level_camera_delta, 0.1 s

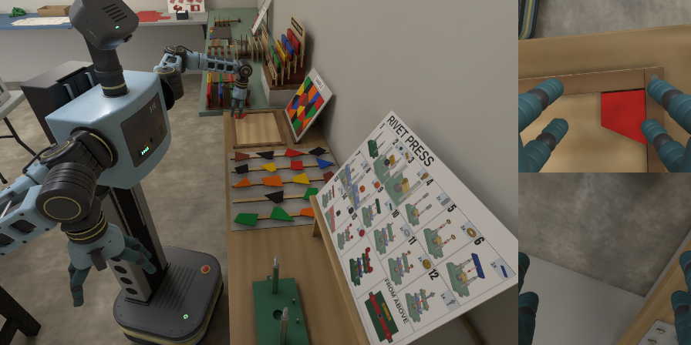R -282 517 320, -1 100 0, 86 1 50, 112, tips 19 -66 131, 19 66 131, -19 66 131, -19 -66 131. L -117 701 1347, -22 98 0, -1 0 100, 64, tips 19 41 131, 19 -39 131, -19 -39 131, -19 40 131. Base. Camera 747, 0 63 78, 100 0 0

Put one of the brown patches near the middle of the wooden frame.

R500500500500500500500r500500500 L512497433499534491506t500502500i500496500m500497500r500504500 B500500500
